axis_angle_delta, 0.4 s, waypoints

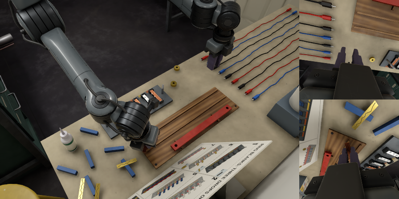R 461 -36 60, -10 21 -97, -73 -68 -8, 11. L 309 340 105, 0 0 -100, 15 -99 0, 22. Base. Camera 747 -177 710, -53 28 -80, 47 88 0

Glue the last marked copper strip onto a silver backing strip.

right position: -7.2 0.9 -0.1; rotation: -0.16 -0.07 0.98 25.8; gripper: 0.0
left position: 0.0 0.0 0.0
base: 0.0 0.0 0.0
